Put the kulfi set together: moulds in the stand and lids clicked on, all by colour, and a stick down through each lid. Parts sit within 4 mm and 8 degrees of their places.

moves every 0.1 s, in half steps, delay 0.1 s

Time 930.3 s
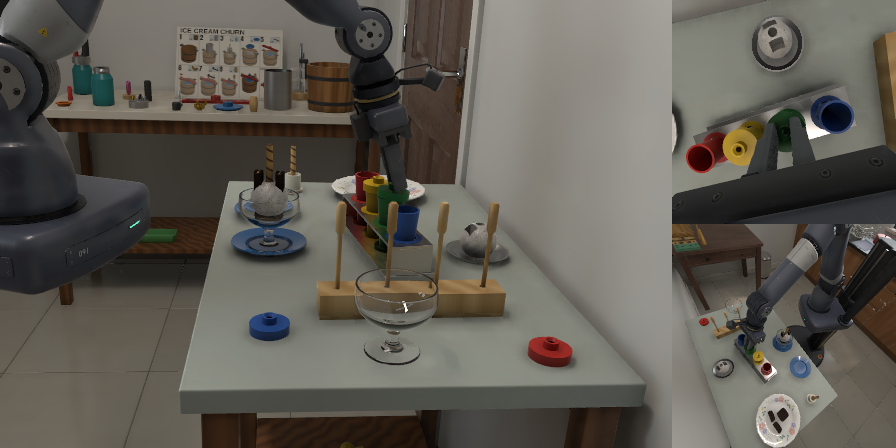C519 R525570497529596506520500402017e447458481

R495504497503500482500
R498508499504500484500
R498510499503500489500
R499518498
R499528498
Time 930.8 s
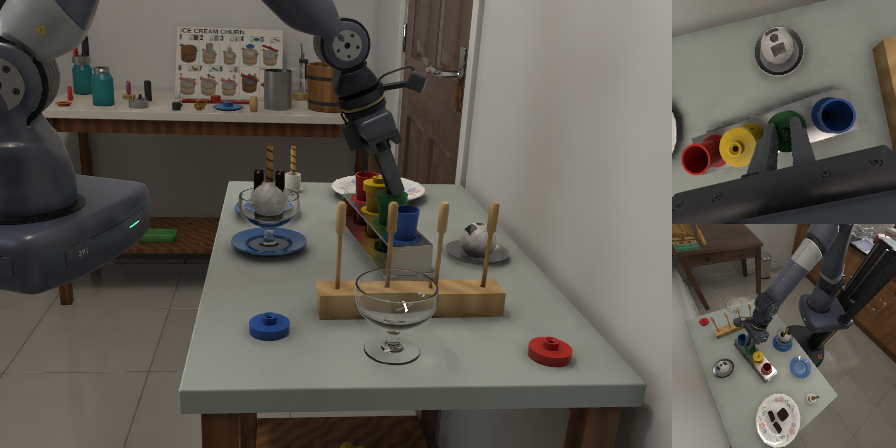C519 R525571497540591508520500402017e445456480

R498528499
R495524497
R495510497
R498494499
R499476498
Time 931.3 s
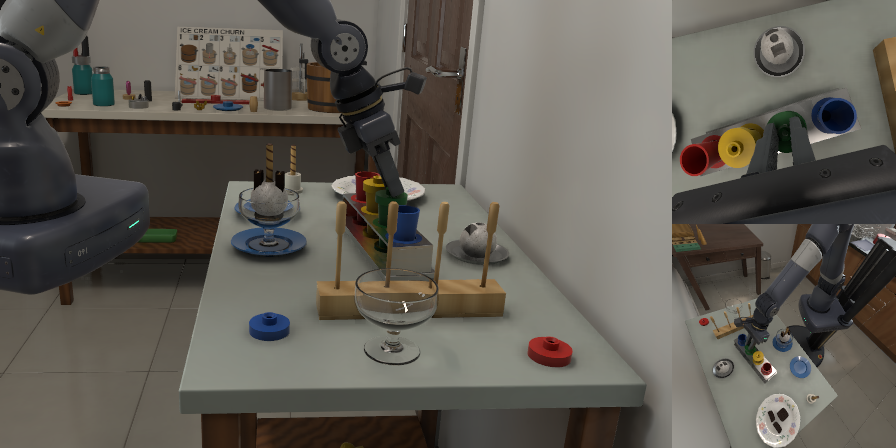C519 R525572497541591508520500402017e445456480

R499462498
R498472499
hold
hold
hold
R498512499
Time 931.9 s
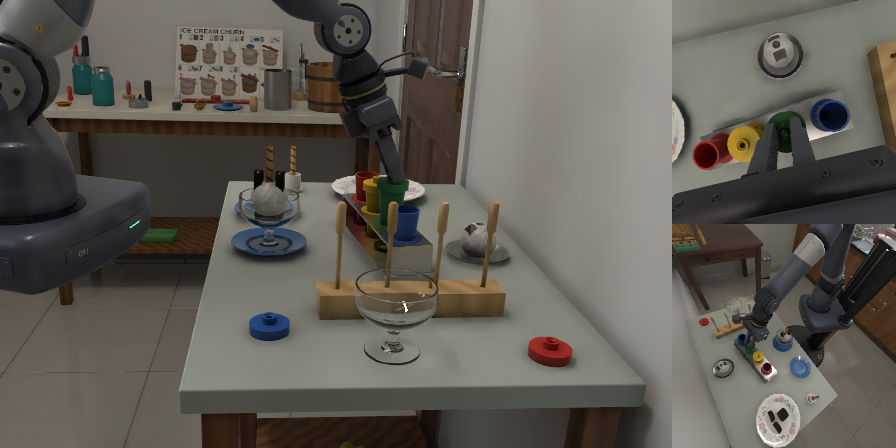C519 R525566497540591508520500402017e442454480

R498526499
R499526498
R499516498502500499513
R498508499
hold
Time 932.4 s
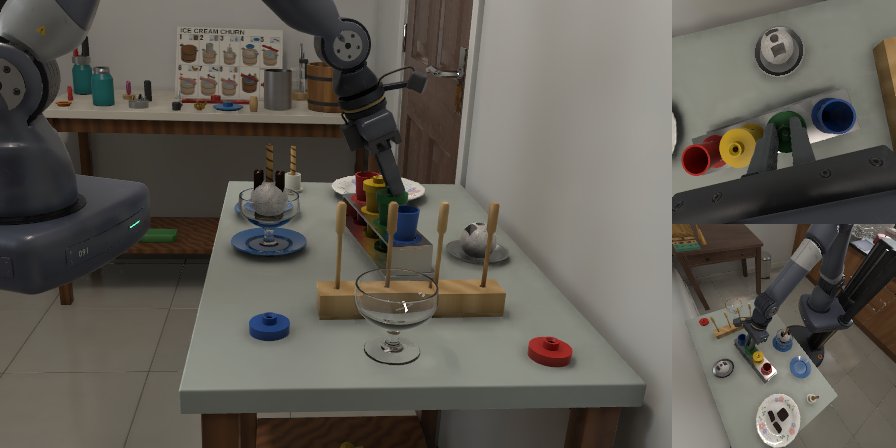C519 R525572497540591508520500402017e445456480

hold
hold
hold
R492474494500502500500
R483448486500506500505
R466444462500512500500
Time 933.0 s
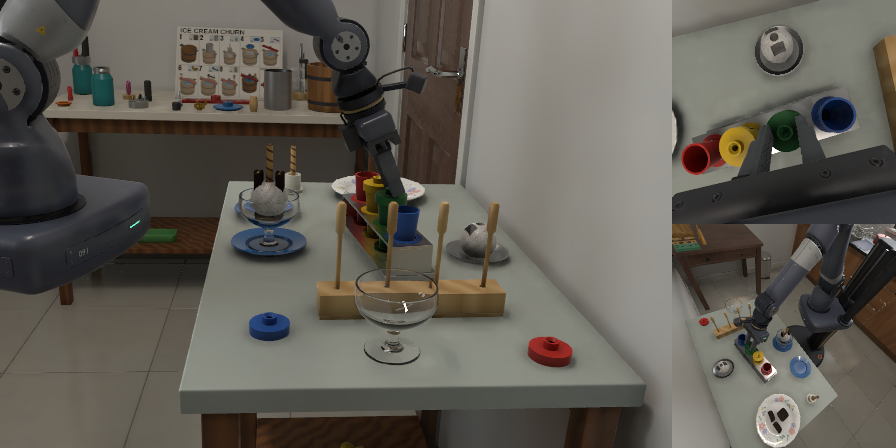C519 R524570497540591508520500402030e443455480

R448460436500518500504
R439478420500522500500
R437496414499522502500
R439510414499520502500
R439518412500522500500
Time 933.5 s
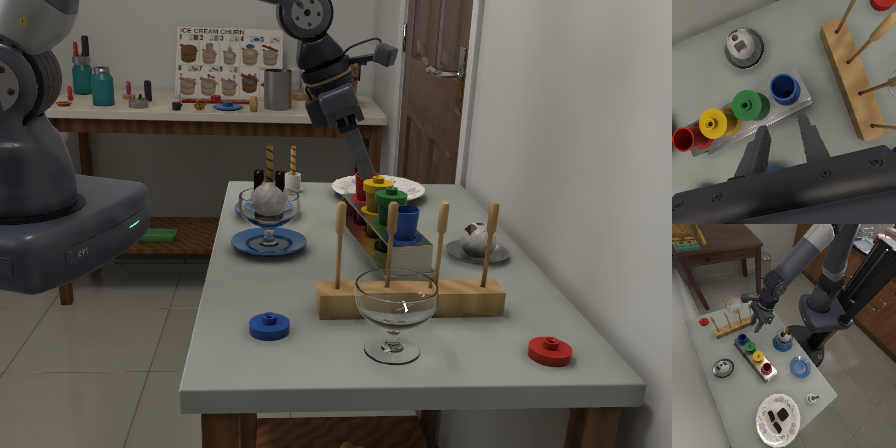C519 R511561480540591502503500400035e429447473

R439522414500522500500
R442526415499522502500
R444532416499522502500
R444534416500520500500
R446538416500520500500
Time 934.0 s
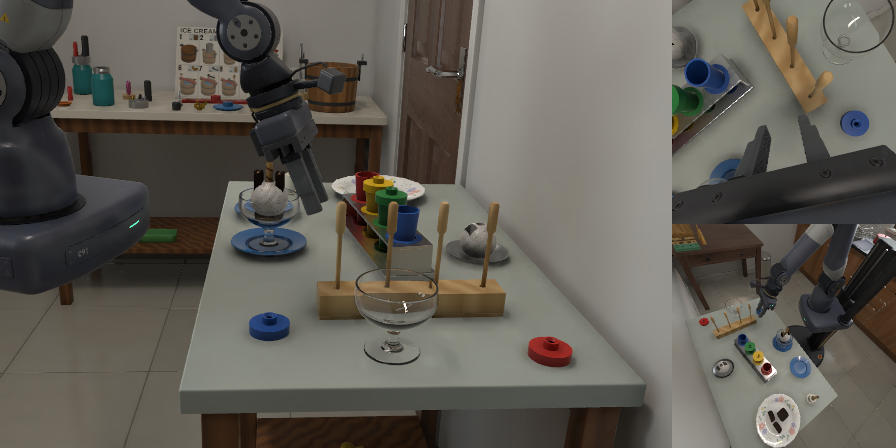C519 R494568457539592493483500402035e423445466

R449542417499522502500
R456548421499522502500
R465550429498520501500
R478546448500514500500
R491534469500508500500
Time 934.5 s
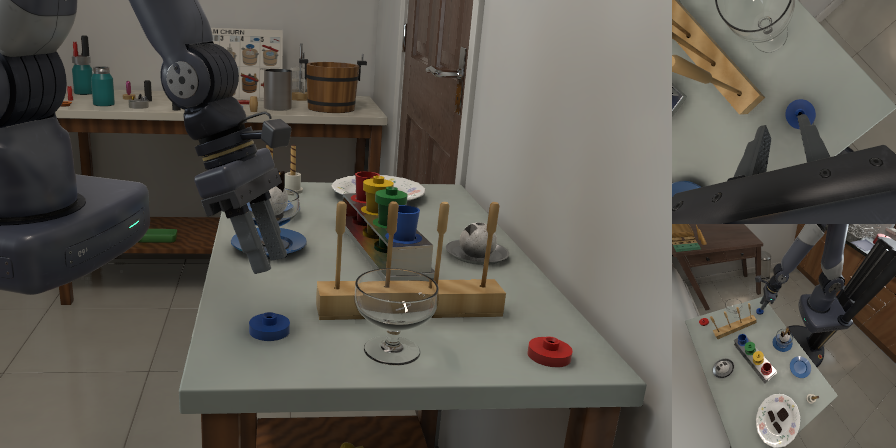C519 R482580436536592486464500407035e430449456

R497518484500504500500
hold
R498500499
R498500499
hold
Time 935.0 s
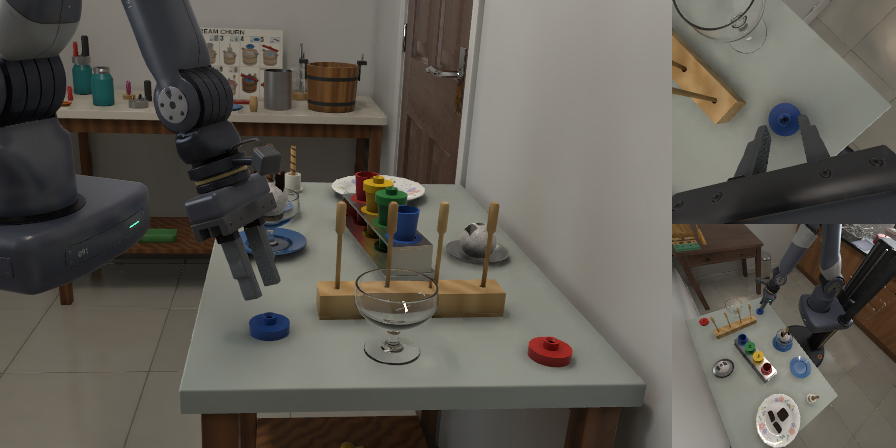C519 R481585432536592485460500408035e434451452

hold
R508520498
R515538495500500500494
R517540493
R511532495
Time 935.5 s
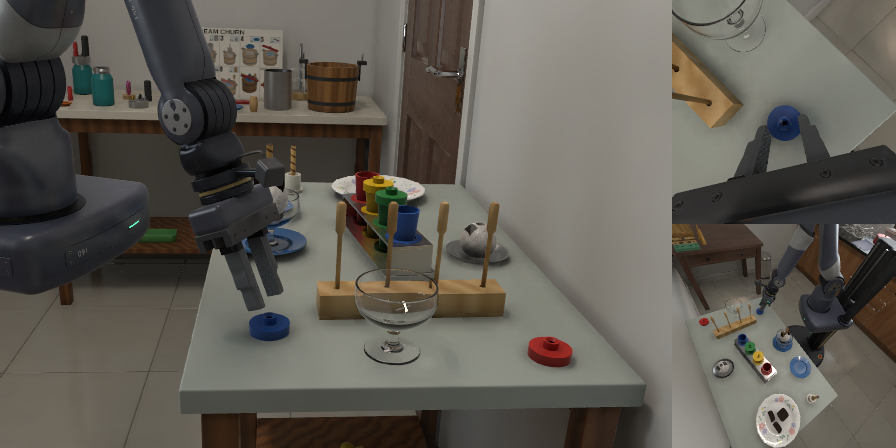C519 R482590431535592485460500408035e439455450

R505518496500500500494
R502504499
R498498501500500500494
hold
R500498500500500500494
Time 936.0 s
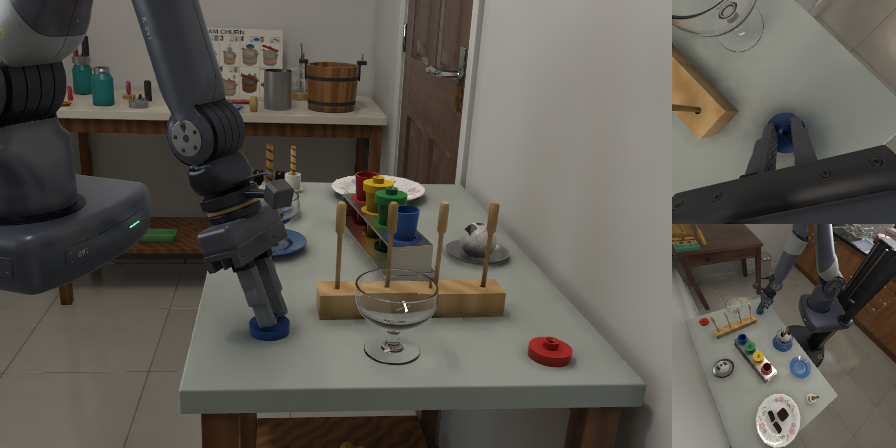C519 R484594430535592484460500408017e444458448

hold
hold
R498500499
hold
R500486506500498500500
R503460518500494500500
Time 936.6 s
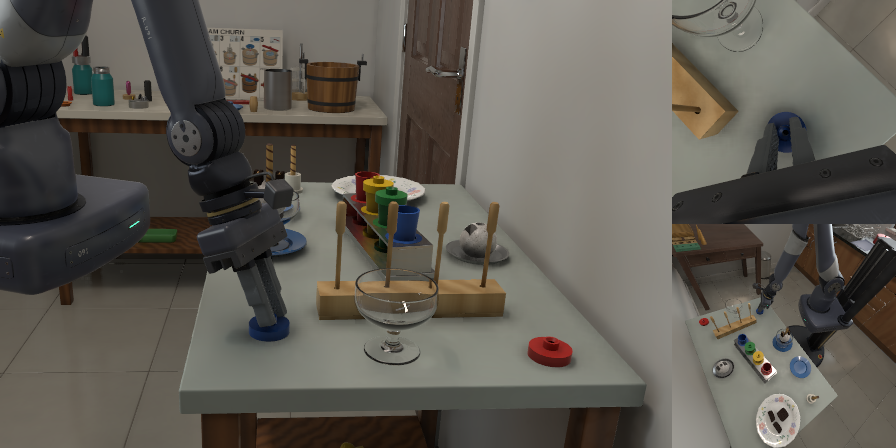C519 R484594430535592485460500408017e444458448

R509442539500490500500
R519438563500486500500
R526440582500482500500
R535444590500480500500
R541448588502480499500
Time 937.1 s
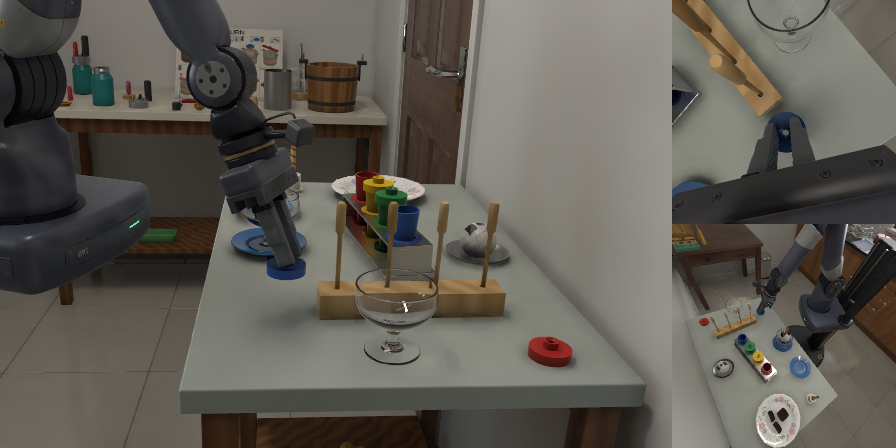C519 R489578446537592489472499404017e432449459

R548452586502480499500
R557454581502480499500
R566456576502480499500
R574462568502482499500
R583466561500482500500
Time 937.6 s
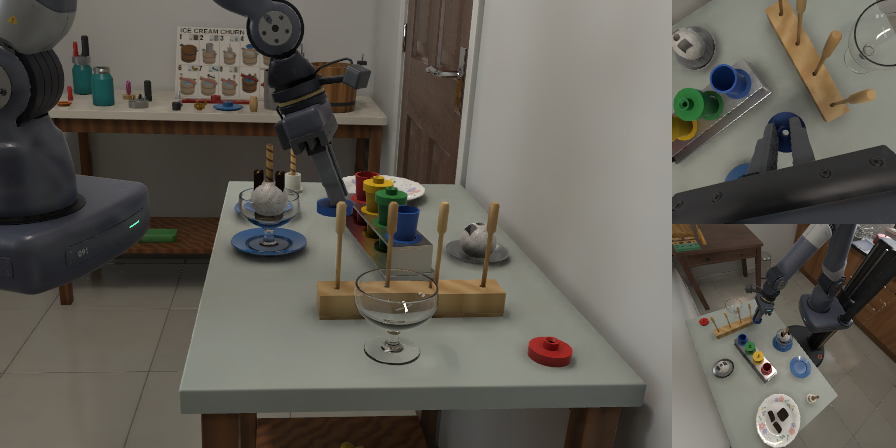C519 R505565468538592496490500400017e427446469

R587474554500480500500
R586484545502480499500
R573496535501484498500
R548512521499490498500
R523516508500494500500
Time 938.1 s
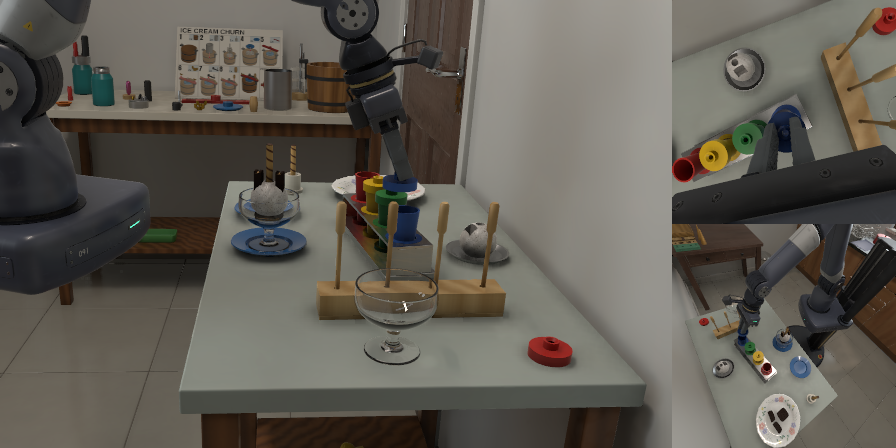C519 R527561480538592502507500400017e439452473

R507508502
hold
hold
hold
R501518498499500511500
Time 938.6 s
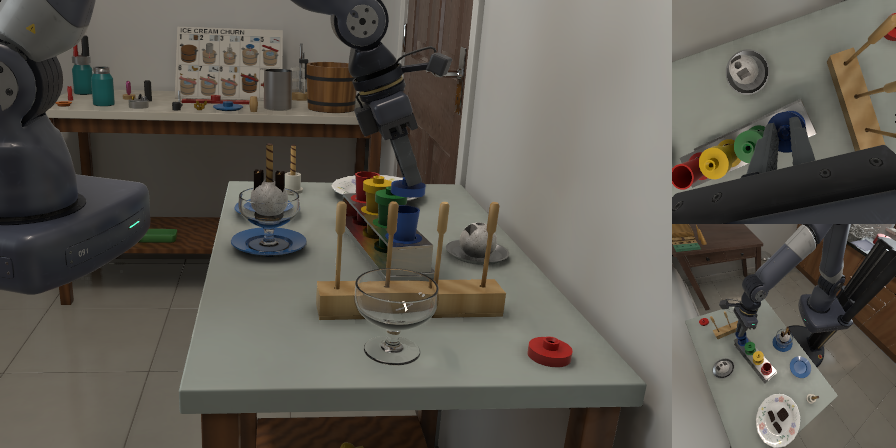C519 R529563481538592503508500400017e442454474

R504536499498500521500
R504532501499500517500
R500516500
R493504498501500502500
R489502497500500500500
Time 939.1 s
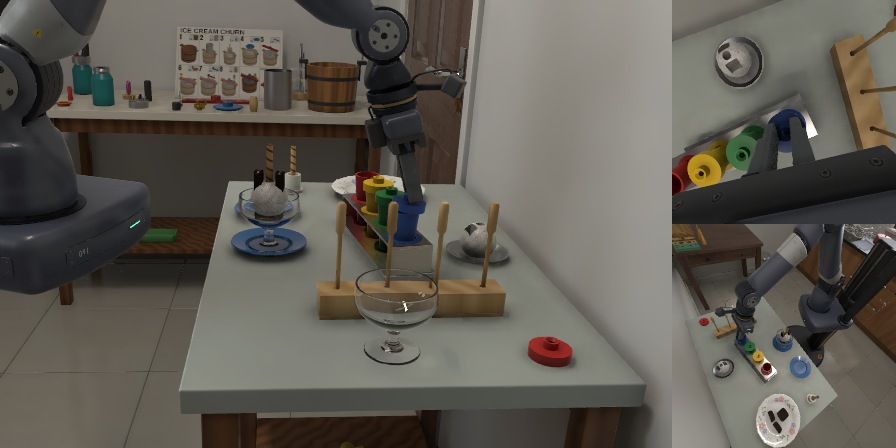C519 R530570481528596502509500400017e449459474

R491504498502500491500
R496504499501500483500
R497506497501500483500
R499510498500500487500
R499518498
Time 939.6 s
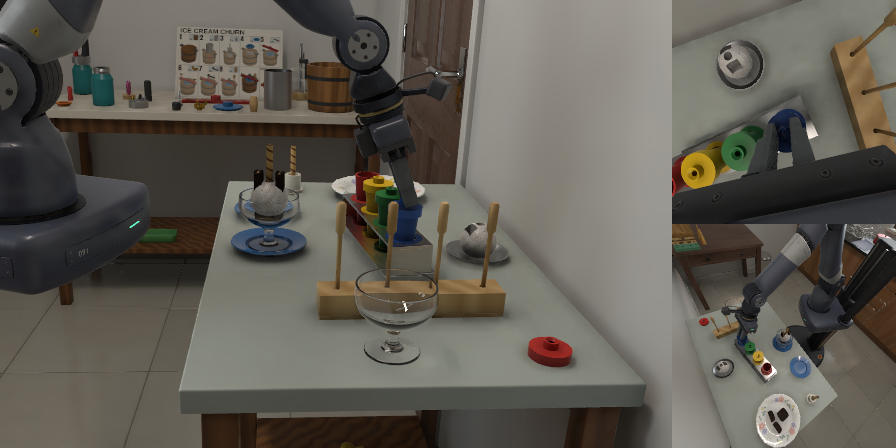C519 R529571481537593503509500400017e447457474

R498528499
R496530499501500502500
R496524499
R496510499
R498492499
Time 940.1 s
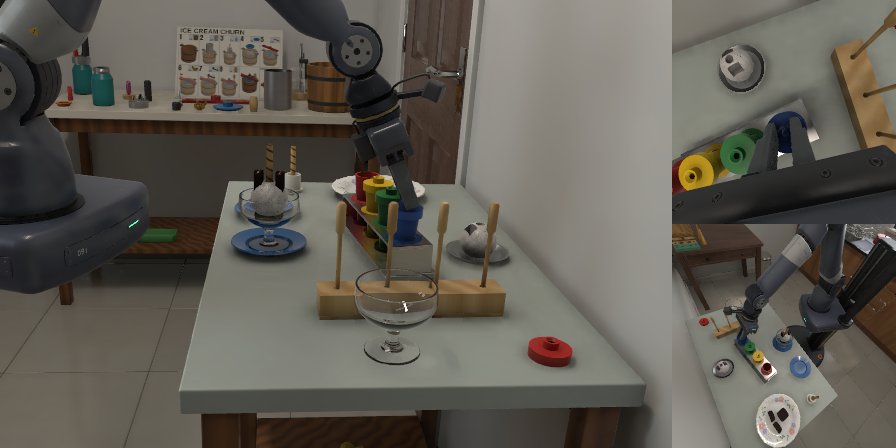C519 R529572481540592503509500400017e447457474

R498474499
R499462498
R498472499
hold
hold
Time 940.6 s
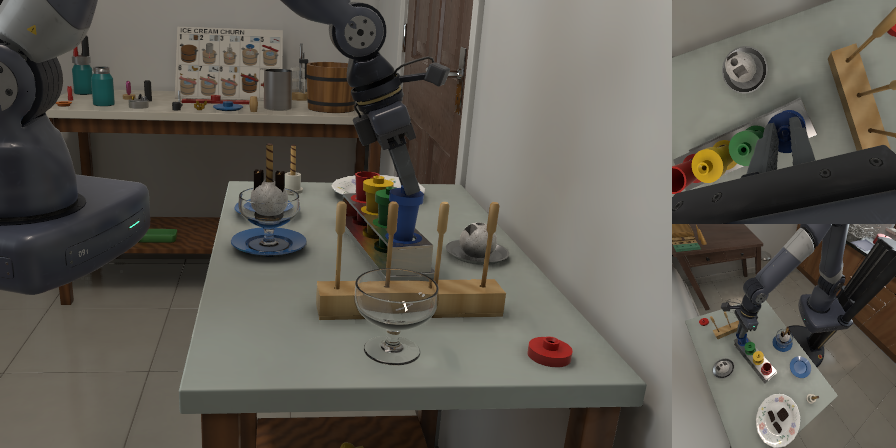C519 R529566481538592503509500400017e444455474

hold
R499512498
R499526498
R498526499
R498518499500500500513
hold
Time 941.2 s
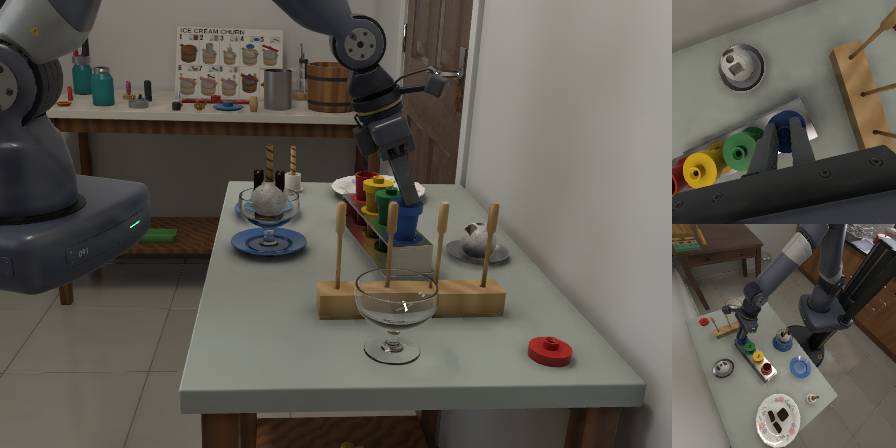C519 R529571481538592503509500400017e446457474

hold
hold
hold
hold
R495472497
R493444492499504498505
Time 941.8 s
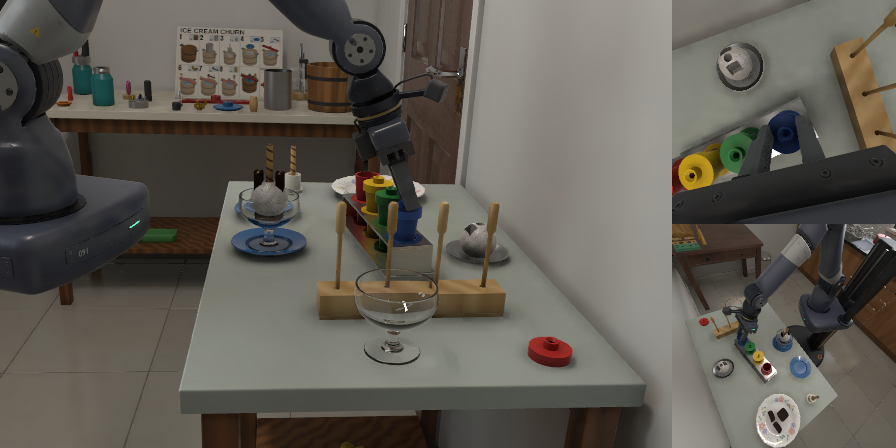C519 R529571481538592503509500400030e447457474

R502426472501508498500
R514422450501510498500
R527432429499510498500
R535448419499510498500
R541464411499510498500
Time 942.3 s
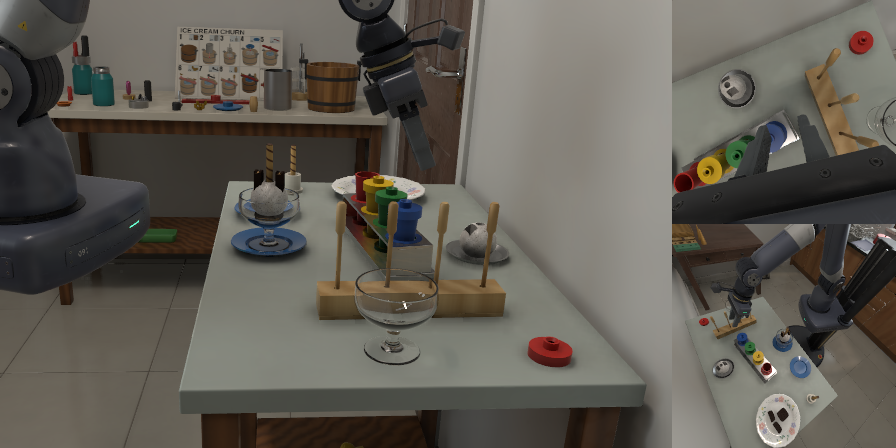C519 R532553469540592500501500400035e439452470

R544476408499512498500
R546492407499512498500
R547506411499510496500
R549524413499510496500
R549538419499512498500
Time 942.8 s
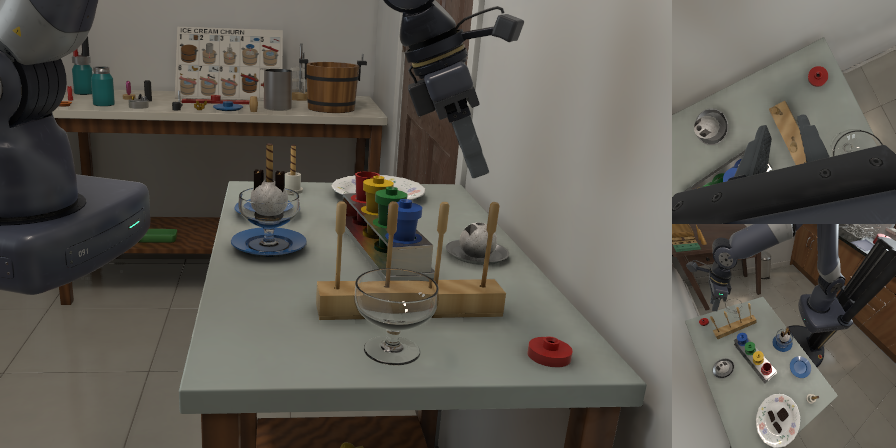C519 R545550444542591496491500400035e445457461

R548552428499512498500
R544564437499512496500
R539576449499512496500
R534584461499510496500
R529586471499510496500
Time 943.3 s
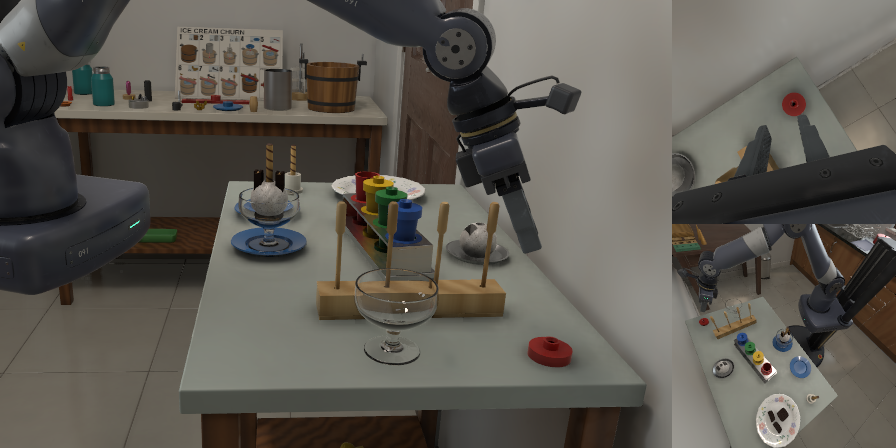C519 R557568426542590491480500402035e460471452

R523580481499510498500
R516562489499508498500
R511544495
R504520499499502498500
hold
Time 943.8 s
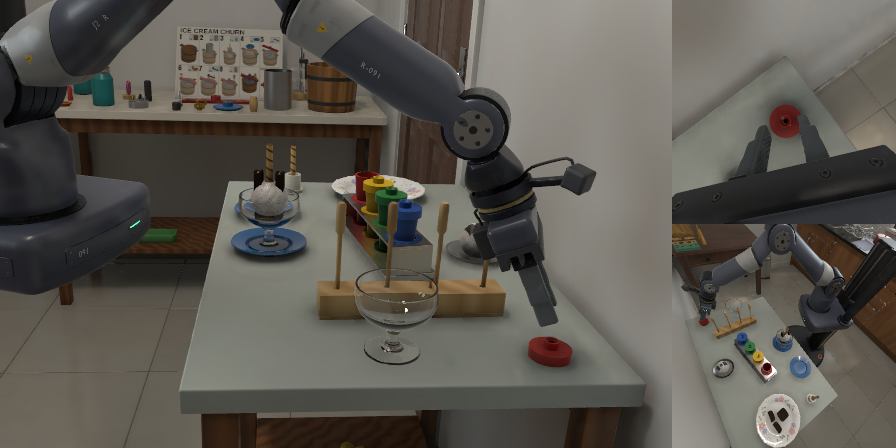C519 R563586422543589488473500404035e470485448

hold
hold
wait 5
R504516499
R512536497500500500494
R513538496
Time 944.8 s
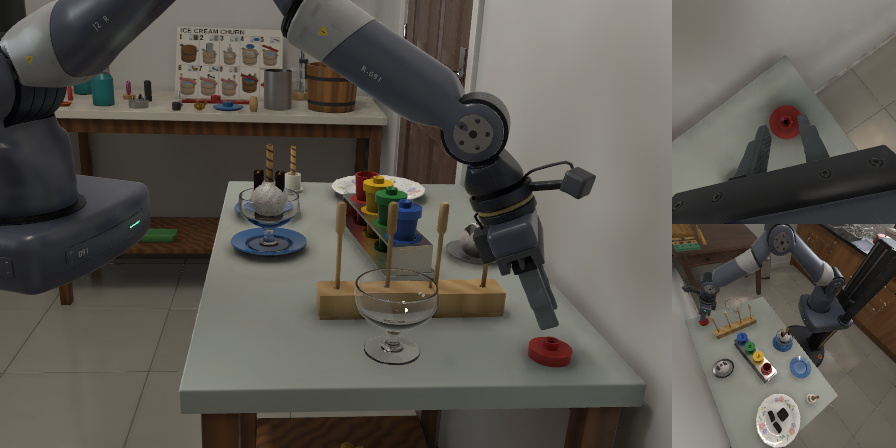C519 R563587422543589488473500404035e471487448

R512528497
R506514498
hold
R498498499500500500494
hold
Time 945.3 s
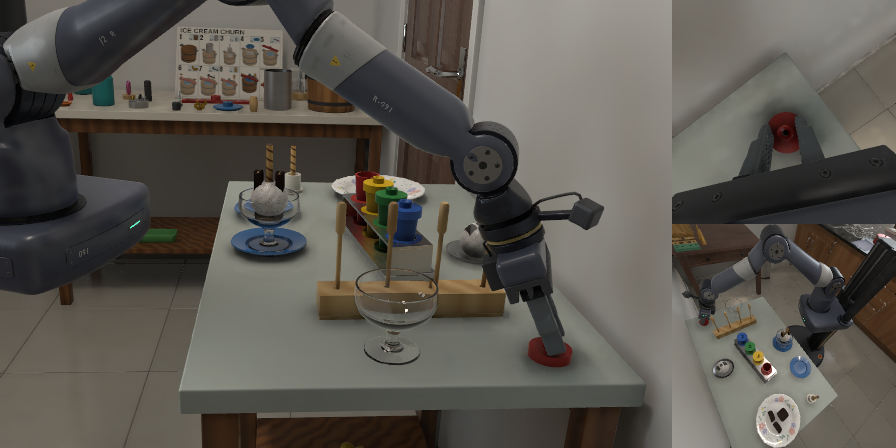C519 R566594421543589488473500404029e474493447

R499498498500500500494
hold
R498498501499500498494
hold
hold
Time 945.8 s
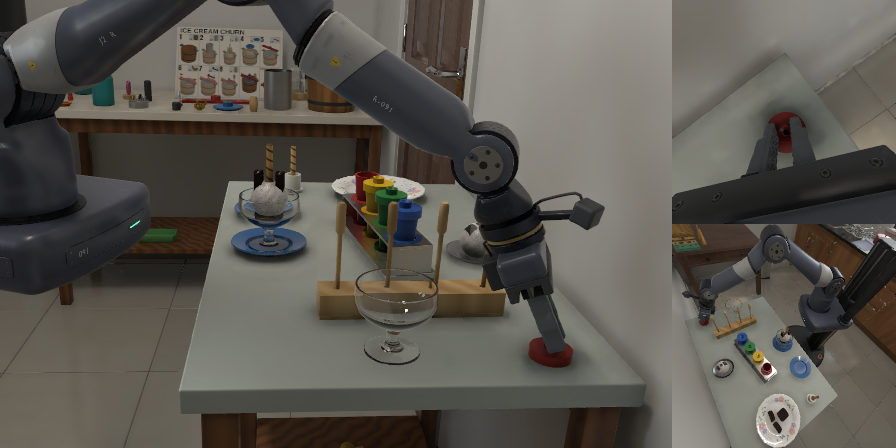C519 R566594421543589488473500404017e474493447

hold
R498470501500498500500
R497438503500494500500
R492414509500490500500
R486402515500486500500
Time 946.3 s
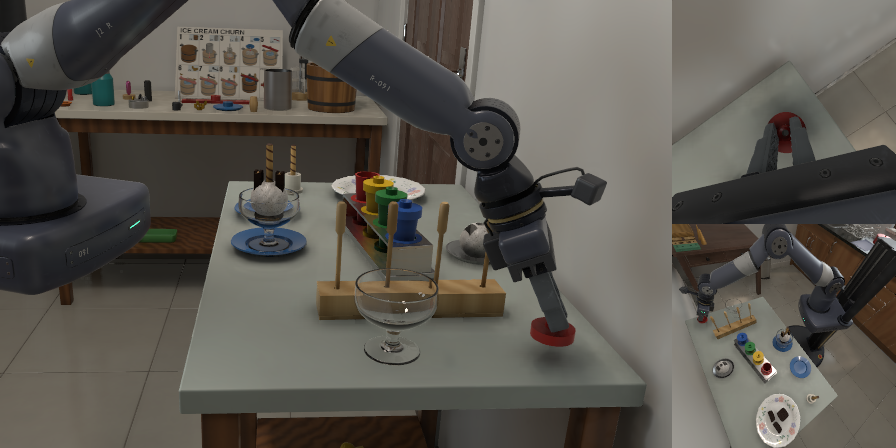C519 R566585422544589489476500403017e472489448

R478398523502486501500
R468404532502486501500
R461414545500484500500
R454420555500484500500
R446432564500486500500
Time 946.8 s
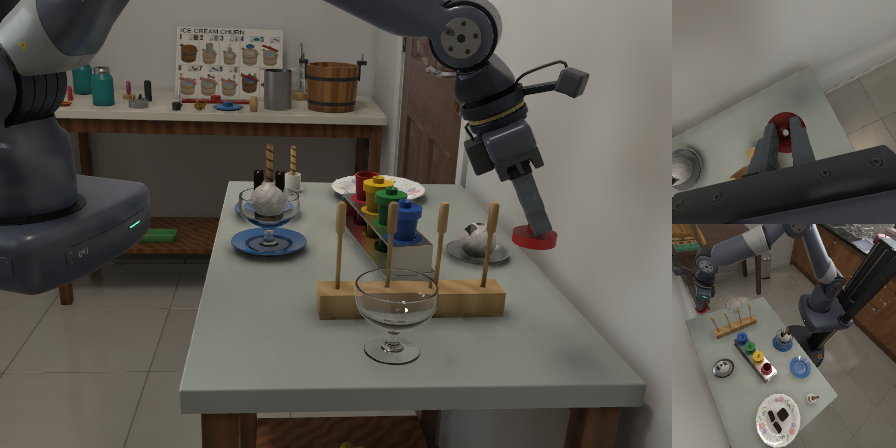C519 R558559431545589495490500401017e460471452

R441442569500486500500
R441456576501486502500
R441464582501484502500
R442474586500484500500
R441482588500486500500
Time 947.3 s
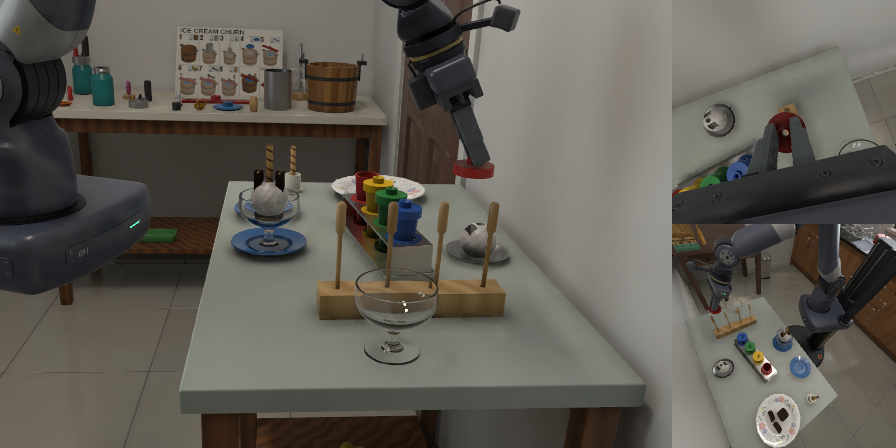C519 R543546452545589501504499400017e444455461

R444490592500486500500
R449494594502486501500
R453500595502484501500
R455508597500484500500
R458512598500486500500
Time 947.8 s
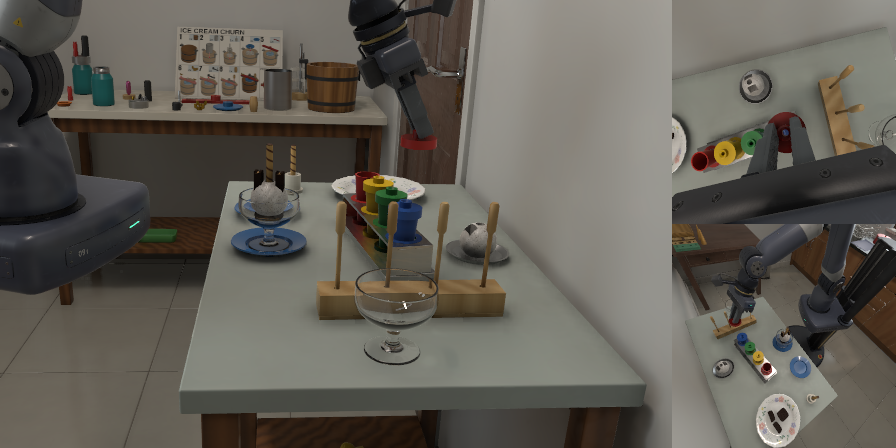C519 R529545478544589508518500402017e432448470

R462516599500486500500
R466520598502484499500
R471524598502484501500
R473530600501486502500
R476534597500486500500
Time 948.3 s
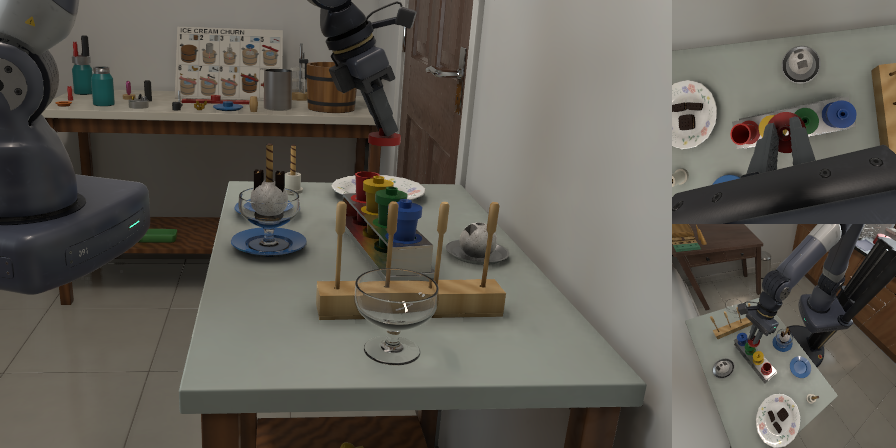C519 R521551506543589514531500405017e430448479

R480538589502486499500
R483540578502486499500
R487538556502490499500
R493530531500494500500
R497516511500496500500
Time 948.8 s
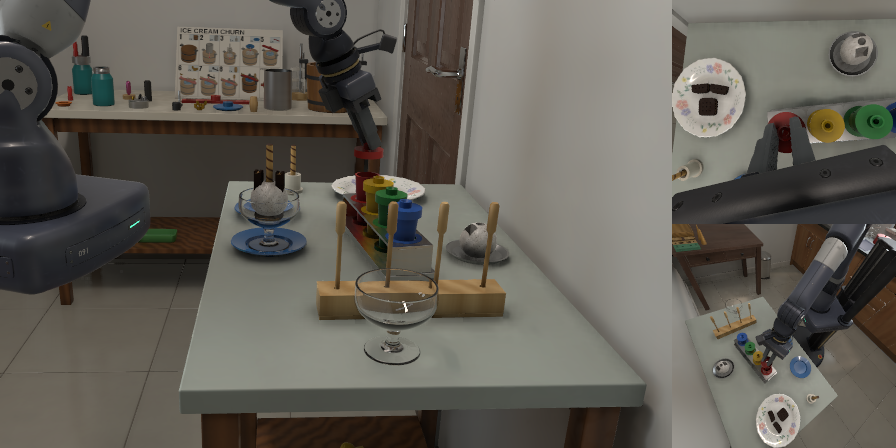C519 R517562527541589519542500409017e435452489

R499506502
hold
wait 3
R499498496
hold
hold
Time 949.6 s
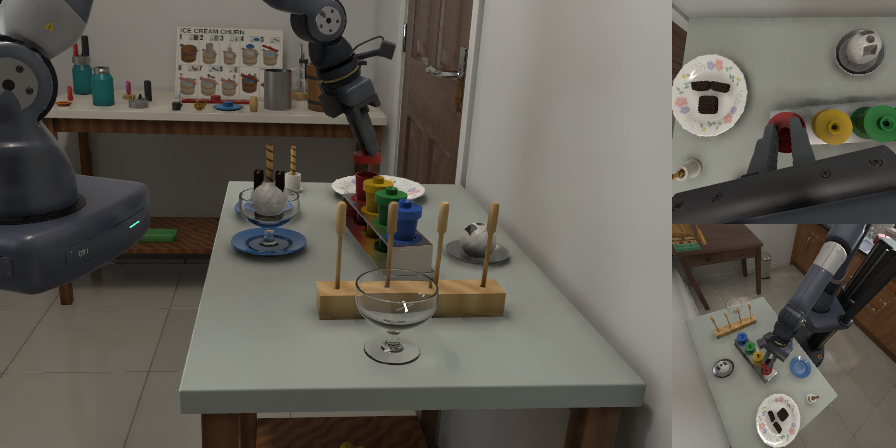C519 R517563528541589519543500410017e437453490

hold
R503516503495500510500
R508532506491500519500
R506530505492500517500
R500516500
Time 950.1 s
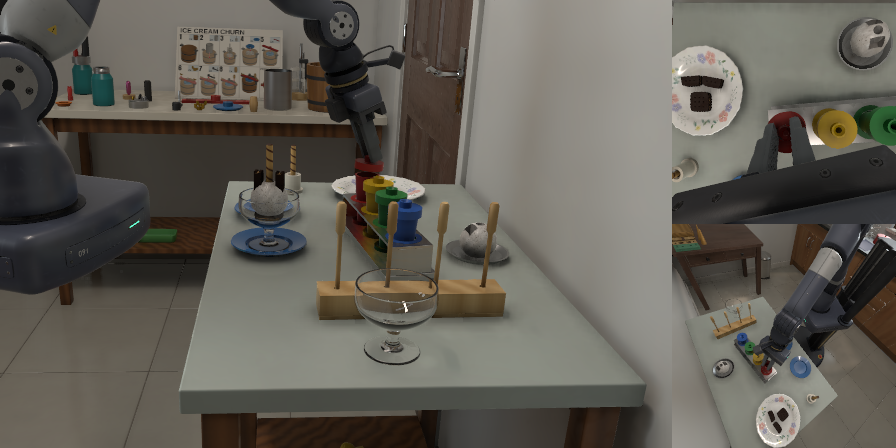C519 R518568529533593515543500410017e440456492

R495506497499500502500
R492504494500500500500
R492504494505500490500
R494504495508500483500
R498506499506500486500
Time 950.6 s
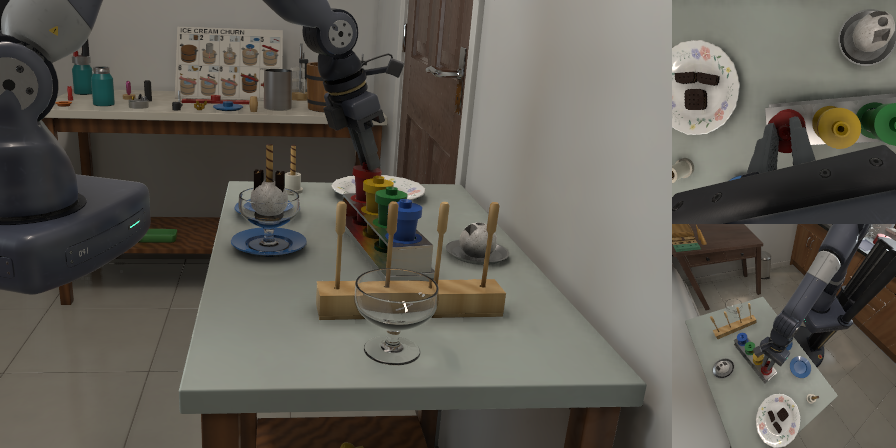C519 R517570528535592516543500410017e442457493

R500510500505500490500
R500518500
R497526497
R497526497
R495522497
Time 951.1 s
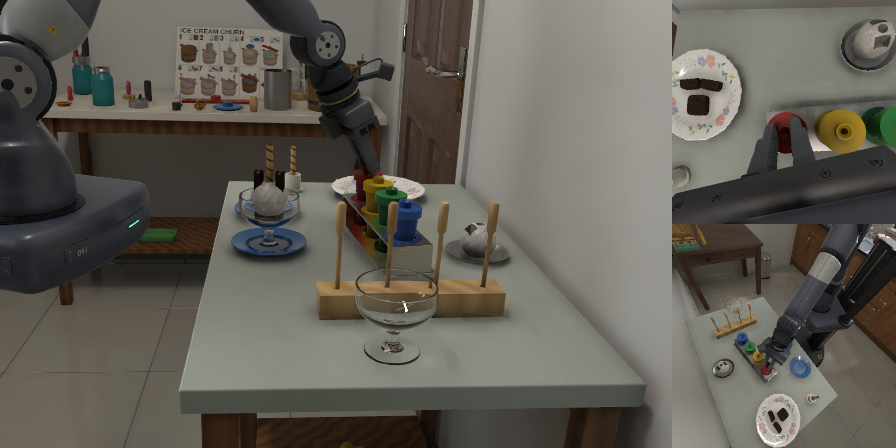C519 R517572529542589520543500410017e442457493

R497508497
R497492497
R499474498
R499462498
R498474499
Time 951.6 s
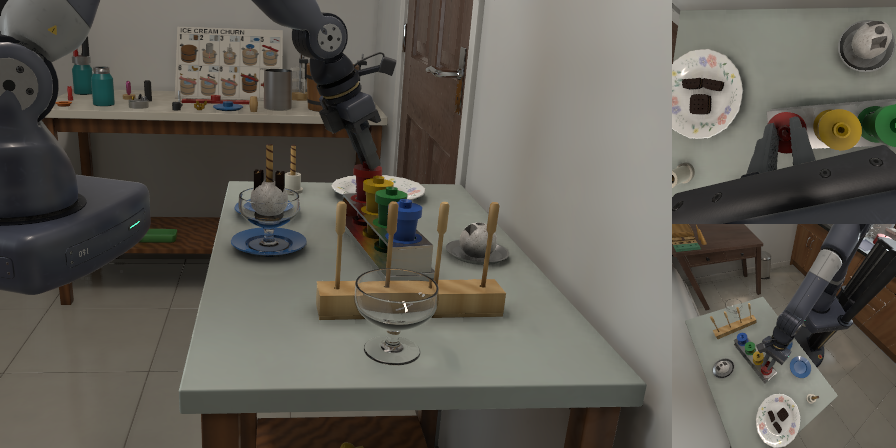C519 R517568528540589519543500410017e440456492

R498490499
hold
hold
R499512498
R499524496
R497522497
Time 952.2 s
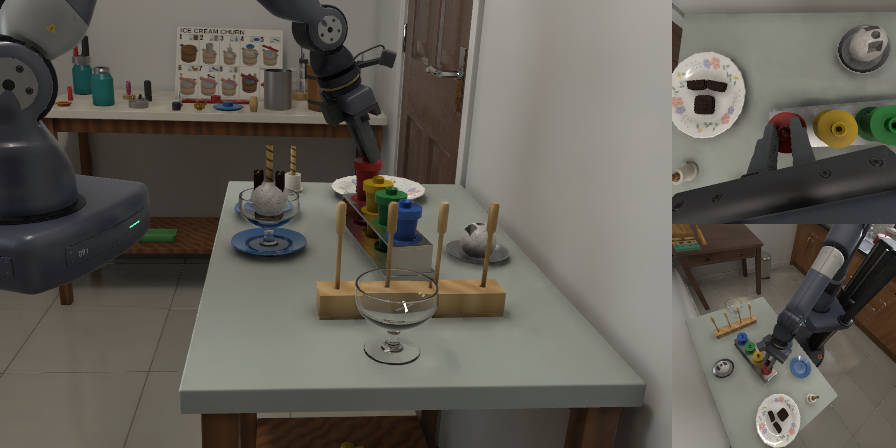C519 R517567529540589519543500410017e439455491

R498516499500500500513
hold
hold
hold
hold
